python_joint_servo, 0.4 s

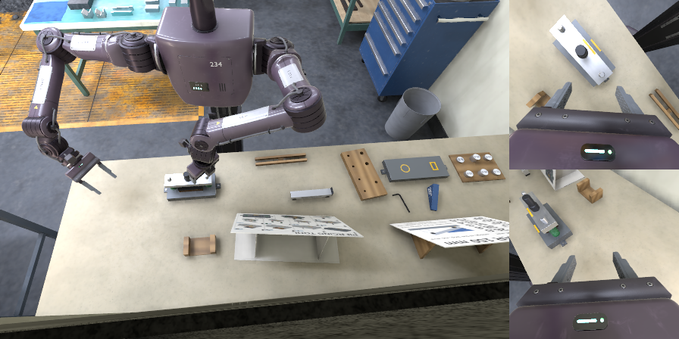R joints 100 102 -122 100 -47 34 -149, 392 -412 1018, 34 62 -71, 88 -48 0, 70. L joints 106 14 -113 112 -55 14 -122, 347 -36 1050, -14 -17 -98, -76 65 -1, 84. Torso joints 861. Base. Camera 797 159 1922, -48 0 -88, -3 100 2
right.servo_j([1.744, 1.788, -2.125, 1.748, -0.815, 0.595, -2.595])
right.gripper.move(0.070)
left.servo_j([1.859, 0.253, -1.979, 1.960, -0.964, 0.245, -2.133])
left.gripper.move(0.084)
torso.move(0.861)
base.move(0.000, 0.000, 0.000)

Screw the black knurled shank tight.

right.servo_j([1.742, 1.786, -2.127, 1.739, -0.815, 0.602, -2.599])
left.servo_j([1.812, 0.678, -1.965, 2.138, -0.881, 0.162, -1.900])
left.gripper.move(0.090)
